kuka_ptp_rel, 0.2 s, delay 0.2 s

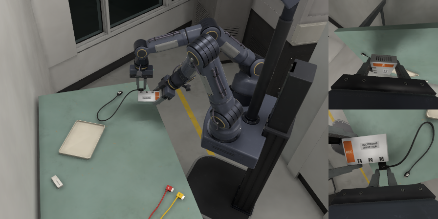R joints -47 66 -21 53 3 74 95, 517 139 135, 0 -1 -100, 87 50 0, 21. L joints -14 22 10 134 -96 42 136, 424 158 122, 59 17 -79, -50 85 -19, 65. Torso joints 537. Camera -87 1147 1109, 30 -65 -69, -88 -47 5

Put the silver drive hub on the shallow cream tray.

R: PTP_REL {A1 0.05, A2 -0.03, A3 -0.01, A4 -0.12, A5 -0.02, A6 0.14, A7 -0.05}
R: GRIP(43.9)
L: PTP_REL {A1 0.06, A2 -0.15, A3 -0.02, A4 -0.06, A5 0.17, A6 -0.08, A7 -0.30}
L: GRIP(54.7)
